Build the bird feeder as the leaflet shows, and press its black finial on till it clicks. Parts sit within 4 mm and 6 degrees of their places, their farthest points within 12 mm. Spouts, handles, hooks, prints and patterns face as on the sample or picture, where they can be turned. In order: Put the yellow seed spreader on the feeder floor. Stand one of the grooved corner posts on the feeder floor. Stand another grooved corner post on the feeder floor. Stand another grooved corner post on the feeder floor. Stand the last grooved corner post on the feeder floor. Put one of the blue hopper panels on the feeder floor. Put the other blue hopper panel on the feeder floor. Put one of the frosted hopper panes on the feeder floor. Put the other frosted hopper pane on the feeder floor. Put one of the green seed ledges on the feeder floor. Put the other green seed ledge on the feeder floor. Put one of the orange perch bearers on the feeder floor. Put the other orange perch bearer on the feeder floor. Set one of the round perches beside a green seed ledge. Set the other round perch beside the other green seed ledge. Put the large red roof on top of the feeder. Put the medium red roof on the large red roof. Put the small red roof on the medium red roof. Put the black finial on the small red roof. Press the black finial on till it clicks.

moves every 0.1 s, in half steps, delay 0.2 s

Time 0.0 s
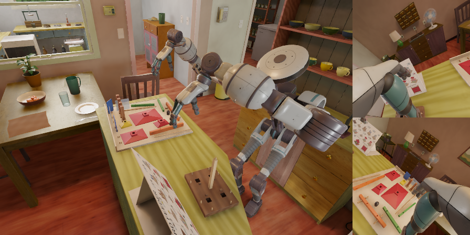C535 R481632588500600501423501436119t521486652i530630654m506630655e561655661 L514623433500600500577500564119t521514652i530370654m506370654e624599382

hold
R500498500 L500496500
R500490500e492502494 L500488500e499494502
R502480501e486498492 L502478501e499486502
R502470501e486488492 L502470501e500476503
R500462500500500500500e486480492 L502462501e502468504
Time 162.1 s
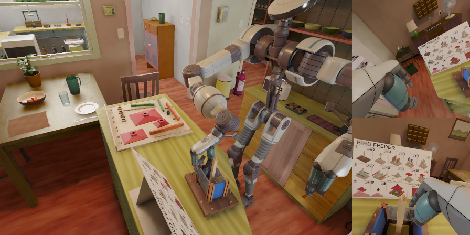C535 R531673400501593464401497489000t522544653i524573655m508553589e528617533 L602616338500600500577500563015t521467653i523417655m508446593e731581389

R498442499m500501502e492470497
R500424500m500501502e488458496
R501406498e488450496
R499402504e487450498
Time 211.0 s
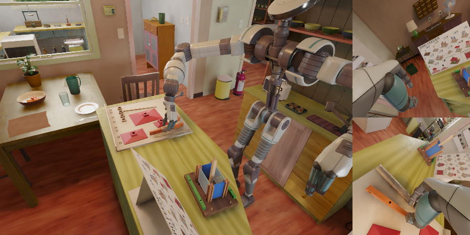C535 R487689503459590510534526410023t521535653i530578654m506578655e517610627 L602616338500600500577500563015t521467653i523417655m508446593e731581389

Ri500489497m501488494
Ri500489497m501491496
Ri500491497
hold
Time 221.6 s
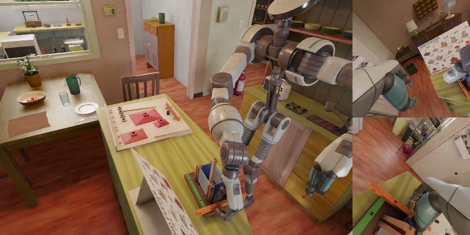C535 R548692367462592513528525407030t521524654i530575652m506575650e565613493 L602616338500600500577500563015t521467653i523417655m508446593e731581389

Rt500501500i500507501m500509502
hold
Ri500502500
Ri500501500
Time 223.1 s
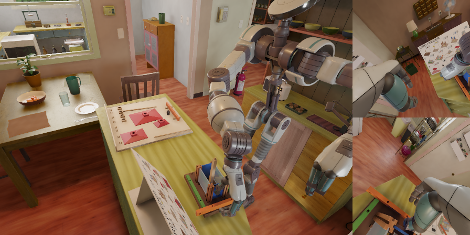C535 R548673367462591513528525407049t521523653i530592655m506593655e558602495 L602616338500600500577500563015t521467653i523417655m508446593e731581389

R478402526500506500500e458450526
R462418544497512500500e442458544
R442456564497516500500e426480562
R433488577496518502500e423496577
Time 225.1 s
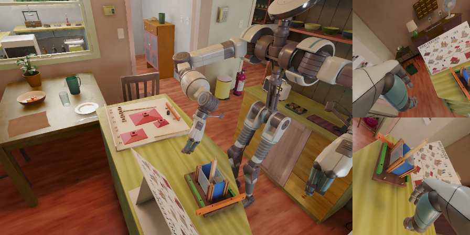C535 R520680453463591519469507405049t521523653i530592655m506593655e513612576 L602616338500600500577500563015t521467653i523417655m508446593e731581389

R513528567499512502500
R509520544499508502500
R504512521
R501504506
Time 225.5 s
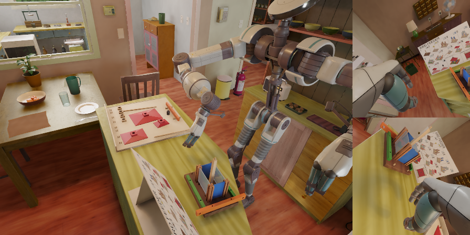C535 R523686467464591520461504408049t521523653i530592655m506593655e514618588 L602615338499600500577500563015t521467653i523417655m508446593e731581389

hold
hold
hold
Rt500497501i499505501m500496498
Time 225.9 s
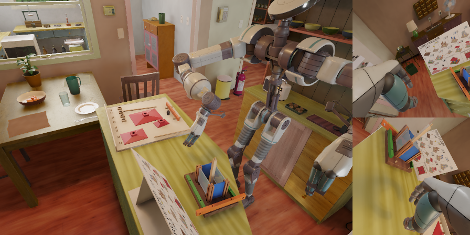C535 R524687469464591520460505408049t521523653i530592655m506593655e514618588 L602616337500600500577500563015t521467653i523417655m508446593e731581389

Rt500487502i497516502m500480486
Rt500474501i494528501m501466466
Rt500471499i493528498m502470453
Rt501478497m502483459
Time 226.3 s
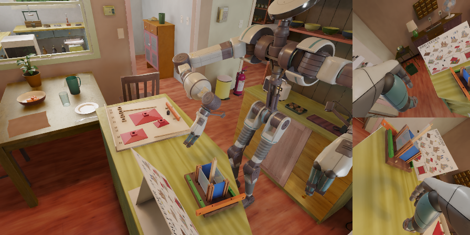C535 R523687469464591521460505408060t521510655i527609657m506571639e514618588 L602616338500600500577500563015t521467653i523417655m508446593e731581389

Rt500487497i497509497m501497476
Rm501497490
Rm500499493
hold
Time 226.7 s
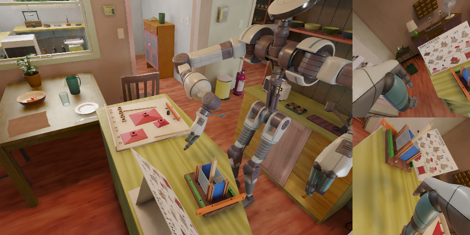C535 R523687469464591521460505408084t521487652i521628653m508555597e514618588 L602616338500600500577500563015t521467653i523417655m508446593e731581389

R499500502t500501500i500499500
R495500516500504500500t500505501i500495501
R492498534497508500500t500508501i500492501
R486496559496512502500t500510501i500493500e499496554
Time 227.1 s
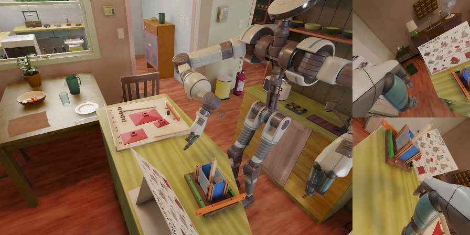C535 R523687471464591521458504409078t521489652i522622655m508554593e514618589 L602616337500600500577500563015t521467653i523417655m508446593e731581389

R480496580496514502500t500510501i500494499e501492573
R475494594496518502500t500510500i500494498e506492586
R475496601496520502500t500511500i500494499e511494593
R473494600495520504500t500511500i500492500e514492595
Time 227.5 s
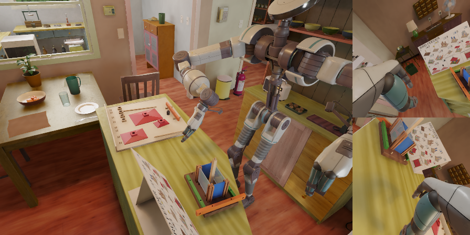C535 R519686486465591522449501414063t521500653i522613655m508554593e514617605 L602616338500600500577500563015t521467653i523417655m508446593e731581389

R473496600495520504500t500511500i500491500e518490596
R473494600496520502500t500511500i500489500e524488595
R475494601496520502500t500510500i500489500e527484595
R475496601495520504500t500510500i500489500e531482593
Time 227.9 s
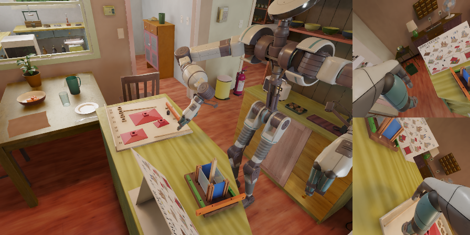C535 R513684511466591523436495424042t521516653i522601655m508554593e519615626 L602616338499600500577500563015t521467653i523417655m508446593e731581389

R474496603495520504500t500509500i501489500e535482591
R473494600496520502500t500509500i501489500e538478590
R473496600496520502500t500509500i501489500e543476587
R472494601495522504500t500510500i500494500e547472585
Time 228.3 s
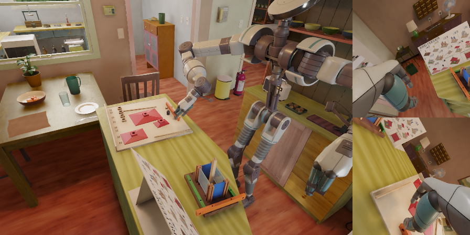C535 R508683533468592524425491434024t521527653i523587655m508554593e526611647 L602616338500600500577500563015t521467653i523417655m508446593e731581389

R474494603495522504500t500509500i500495500e551470583
R475496601496520502500t500504500i500496500e553470579
R473494600495520504500t500500499i500498500e554466575
R475502594496518502500t500506498i501492498m500500498
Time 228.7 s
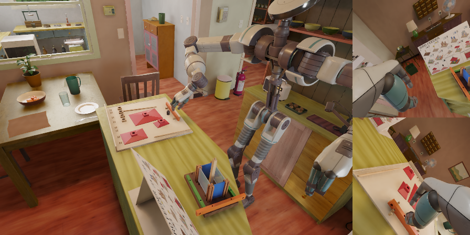C535 R502681555470592524416486447012t521535653i523581655m508554593e538604665 L602616338499600500577500563015t521467653i523417655m508446593e731581389

R479512582496516502500t500501500i500499500m500500501
R486522552498510503500t501505499i501495499m500500499
R494530521t501508498i501493498m500500496
R498522503t500499501i500502501m500500501
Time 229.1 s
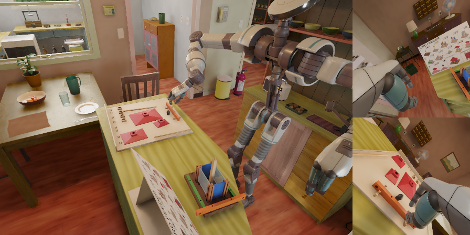C535 R499684570470592525412483456008t521538653i524577654m508554592e547599677 L602615338499600500577500563015t521467653i523417655m508446593e731581389

R498508499
Rm500500503
hold
R502500501500502500500t500499500
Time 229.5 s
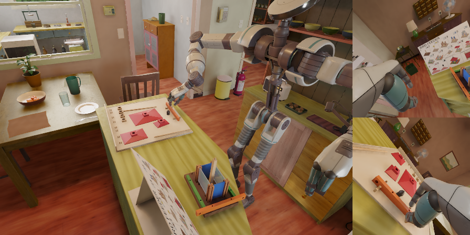C535 R499687570470592525412483456008t521537653i524579655m508554593e547600677 L602616337500600500577500563015t521467653i523417655m508446593e731581389

hold
Rt507513499i503506500
hold
Rt506514498i504506500
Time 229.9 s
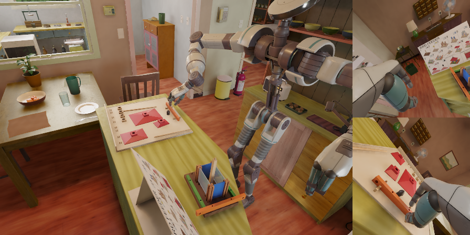C535 R499687570470592525411483457008t523539653i524580655m508554593e547600676 L602616338500600500577500563015t521467653i523417655m508446593e731581389

R500500500t502508498i503506499
Ri503506499
Ri502508500
Ri501509500
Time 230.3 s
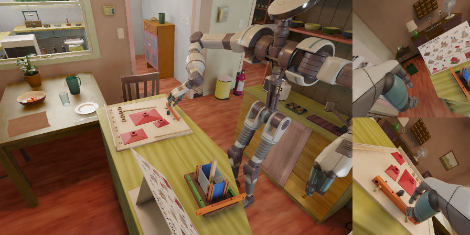C535 R499687570470592525411483457000t528553651i529588654m508554593e547600676 L602616338500600500577500563015t521467653i523417655m508446593e731581389

hold
hold
hold
R500514500
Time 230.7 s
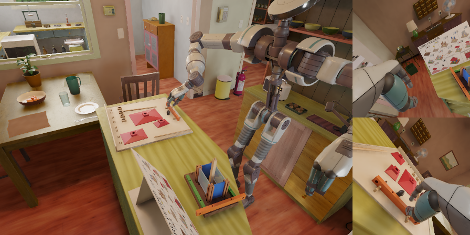C535 R499687570470592525411483457002t528553651i530597654m508554593e547600676 L602616338500600500577500563015t521467653i523417655m508446593e731581389

R498530499
R498536499
R498532499
R498518499
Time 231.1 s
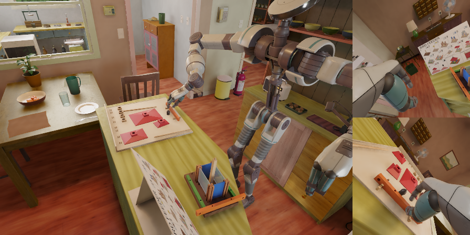C535 R498693570470592525411484457002t528554651i530597654m508554593e546602675 L602616338500600500577500563015t521467653i523417655m508446593e731581389

hold
hold
hold
Rt501505498i500491500
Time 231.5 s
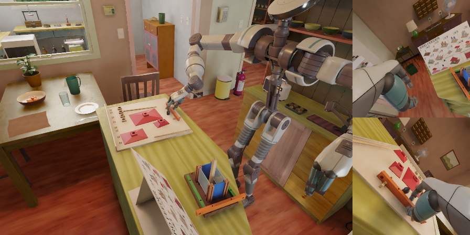C535 R498694570470592525412483457002t528554651i530597654m508554593e546603675 L602616338500600500577500563015t521467653i523417655m508446593e731581389

Ri500493501
Ri500493501
Ri500492500
Rt500501500i500492499
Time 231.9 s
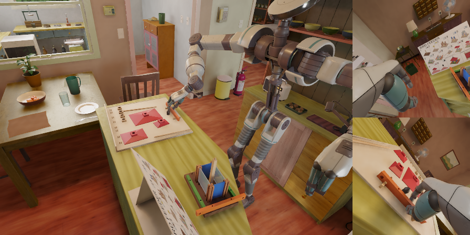C535 R498694570470592525411483457000t529558649i530590655m508554593e546603675 L602616338500600500577500563015t521467653i523417655m508446593e731581389

Ri500489498
Rt500503500i500489498
Rt500504499i500489498
Rt501506498i500488498
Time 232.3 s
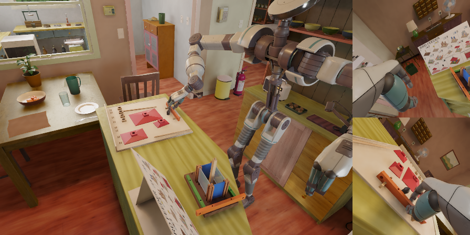C535 R498694570470592525412483457000t529557650i530585655m508554593e546603675 L602616338500600500577500563015t521467653i523417655m508446593e731581389

R502502501t501508497i500488497
Rt502509496i500487497
hold
R502500501
R502486501
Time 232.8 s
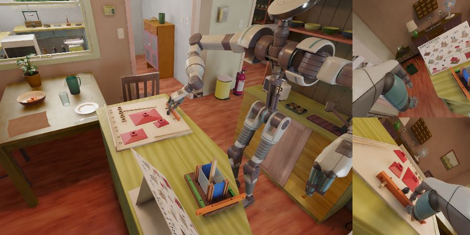C535 R498694570470592525411483457000t530558650i530585655m508554593e546603675 L602616338500600500577500563015t521467653i523417655m508446593e731581389

R501468498
R502446497500498500500
R504436488500496500500e501472508
R508442456500486500500
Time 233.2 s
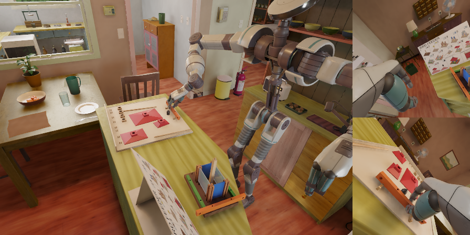C535 R499686570470592525412483456000t530557650i531585655m508554593e547601676 L602616338500600500577500563015t521467653i523417655m508446593e731581389

R514458424501478498500
R519476404501472498500
R519482397500470500500
R519486397500470500500e455516444
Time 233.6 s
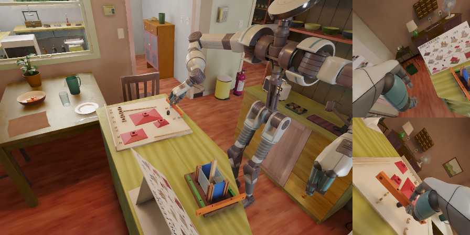C535 R501678556467592521419484444000t530557650i531585655m508554593e541601671 L602616338500600500577500563015t521467653i523417655m508446593e731581389

R521486398500470500500e455512444
R522486399498470499500e459510442
R522486399498468499500e460510440
R520486400497468500500e462508437
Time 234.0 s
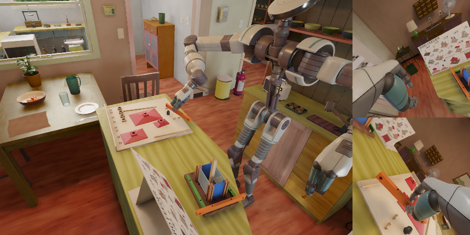C535 R506675530463592512436485425000t530557650i531585655m508554593e532604657 L602616338500600500577500563015t521467653i523417655m508446593e731581389

R520486400498470499500e463508435
R520484400500470500500e466504432
R520486400500470500500e465502429
R521488398498470499500e468500429
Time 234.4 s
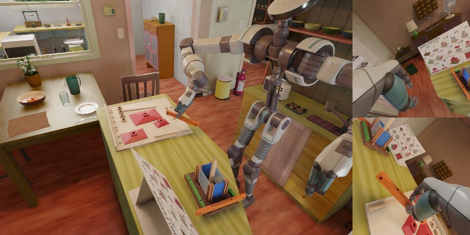C535 R510672508461592504455485412000t530557650i531585655m508554593e523606642 L602615338500600500577500563015t521467653i523417655m508446593e731581389

R520486400498470499500e469498427
R518484399497470500500e472492427
R520488400498468499500e474492424
R520484400498468499500e477486423
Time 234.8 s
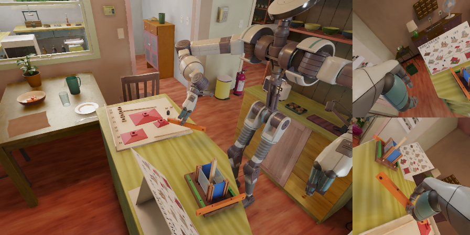C535 R513669488462592496473485405000t530557650i531585655m508554593e516605626 L602616338500600500577500563015t521467653i523417655m508446593e731581389

R520486400498470499500e480484420
R520486400498470499500e481482418
R520486400498470499500e483478415
R520488400498470499500e487474413
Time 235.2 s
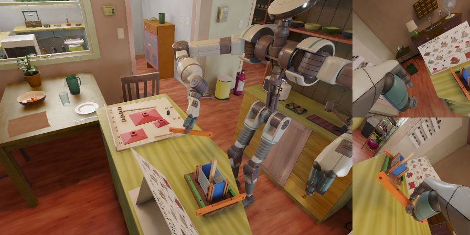C535 R518666462465593487498485401000t530557650i531585655m508554593e511601607 L602616338500600500577500563015t521467653i523417655m508446593e731581389

R518484399497470500500e491468411
R517484400497470500500
R518488402500470500500
R518486399500470500500
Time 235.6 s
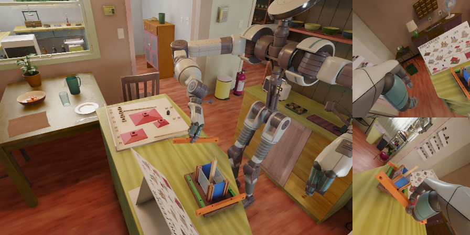C535 R522663443468592480518485403000t530557650i531585655m508554593e509595588 L602616338500600500577500563015t521467653i523417655m508446593e731581389

R517492403498470499500
R512530430498478499500e510488426
R507568458498488499500e511524448
R502590484498494499500
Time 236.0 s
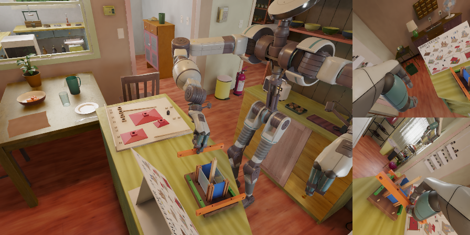C535 R525664422473593474538485409000t530557650i531585655m508554593e510587567 L602616337500600500577500563015t521467653i523417655m508446593e731581389

R498586499
R499568504
R500544503
R500522500
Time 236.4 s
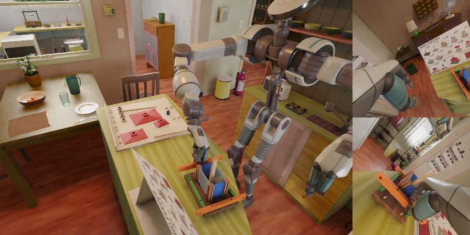C535 R526682420474593473540485410000t530557650i531585655m508554593e512598563 L602616338500600500577500563015t521467653i523417655m508446593e731581389

hold
hold
hold
hold
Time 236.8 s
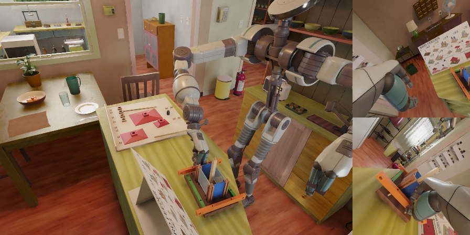C535 R526684420474592472540484410000t530557650i531585655m508554593e513600563 L602616337500600500577500563015t521467653i523417655m508446593e731581389

hold
R501502498
R501506498503502500500
R501510498
R500510497503500500500
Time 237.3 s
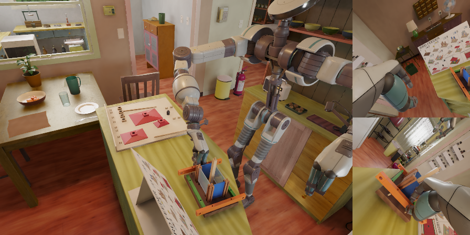C535 R526685420474593473540485410000t530557650i531585655m508554593e513601563 L602616338500600500577500563015t521467653i523417655m508446593e731581389

R501510498
R500510500
R500512500
R500512500
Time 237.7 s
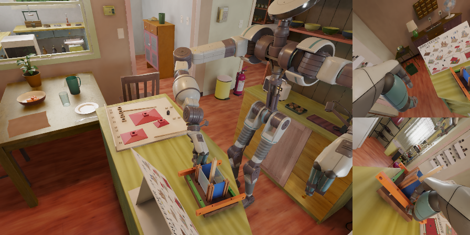C535 R526687420474593475539486409000t530557650i531585655m508554593e513601562 L602616338500600500577500563015t521467653i523417655m508446593e731581389

R500512500t499502499i499497499
R500514500t498504498i498494498e502502497
R500510500t498505497i498493497
R498496499t500507496i499490497
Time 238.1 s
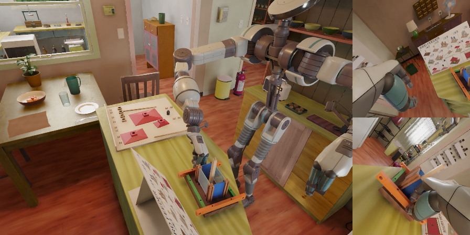C535 R526690420474593474539486409000t529557650i530585655m508554593e514603561 L602616338500600500577500563015t521467653i523417655m508446593e731581389

R498494499t502509496i500488497
Rt502511496i501489498
hold
hold
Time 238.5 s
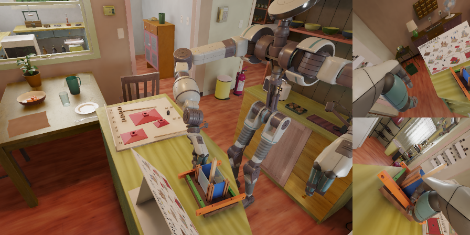C535 R526690420474593475539486409000t529556650i529584654m508554593e513602561 L602616337500600500577500563015t521467653i523417655m508446593e731581389

hold
hold
R502498501498500503500
R503498500498500506500
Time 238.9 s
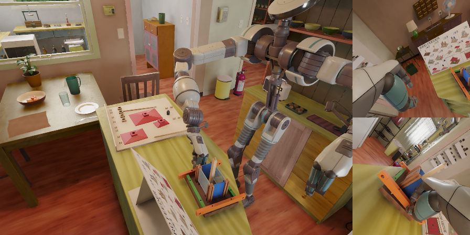C535 R525689420474593475539486409000t529557650i530585655m508554593e513602561 L602616338500600500577500563015t521467653i523417655m508446593e731581389

R503498500498500506500
R503498500496502505500
R503500500496502505500
R502502501
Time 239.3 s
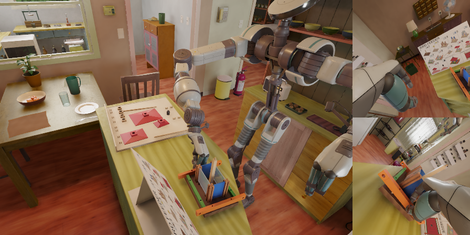C535 R526689420470591473539486409000t529557650i530585655m508554593e514605563 L602616338500600500577500563015t521467653i523417655m508446593e731581389

R502506501t501503499i500495499
R502508501t501504499i500493499
Rt501505498i500490498
Rt501507497i499489498
